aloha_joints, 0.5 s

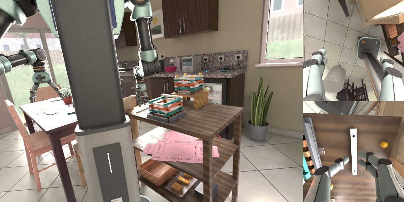R joints -1 5 90 6 -88 -35, 408 -270 65, 0 0 -100, 82 57 0, 22, tips 0 -20 146, 12 19 146, -12 19 147. L joints -29 35 138 31 -102 116, 260 300 220, 0 0 -100, 0 -100 0, 126, tips 0 75 145, 12 -74 147, -12 -74 147. Torso joints 929. Base. Camera -769 -44 385, 94 -24 -26, -27 -96 -9
[-0.503, 0.616, 2.407, 0.544, -1.782, 2.026, 1.00, 0.000, 0.075, 0.145, 0.012, -0.074, 0.147, -0.012, -0.074, 0.147, -0.025, 0.094, 1.568, 0.096, -1.543, -0.607, 0.17, 0.000, -0.020, 0.146, 0.012, 0.019, 0.146, -0.012, 0.019, 0.147, 0.929, 0.000, 0.000, 0.000]

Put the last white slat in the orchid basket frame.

[-0.503, 0.616, 2.407, 0.544, -1.782, 2.026, 1.00, 0.000, 0.075, 0.145, 0.012, -0.074, 0.147, -0.012, -0.074, 0.147, -0.019, 0.093, 1.540, 0.094, -1.523, -0.592, 0.17, 0.000, -0.020, 0.146, 0.012, 0.019, 0.146, -0.012, 0.019, 0.147, 0.929, 0.000, 0.000, 0.000]
